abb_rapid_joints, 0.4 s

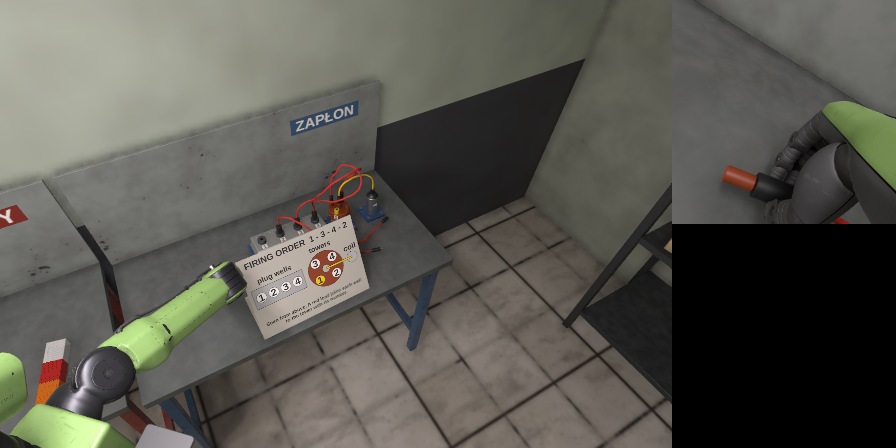R joints -49 66 67 -7 110, 199 -677 45, 6 2 -100, 61 -79 2, 16, tips 15 29 124, 23 59 125, 6 62 125, -10 41 59. Torso joints 869. Base. Camera -439 25 1348, 17 -64 -75, -97 -25 -1
MoveAbsJ [-48.7,66.5,66.9,-7.0,109.6], vmax, fine, tool0;
g_MoveTo 16.2;
Set_thumb [15.3,29.5,124.2];
Set_index [23.5,59.3,125.3];
Set_middle [6.2,62.0,125.2];
Set_ring [-9.9,40.5,58.6];
Set_torso [869.3];
Set_base [0.0,0.0,0.0];

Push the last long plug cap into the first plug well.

MoveAbsJ [-49.9,67.6,67.8,-7.7,110.4], vmax, fine, tool0;
g_MoveTo 1.6;
Set_thumb [17.2,54.5,114.8];
Set_index [21.5,46.1,120.4];
Set_middle [5.4,49.4,119.2];
Set_ring [-9.9,41.9,56.7];
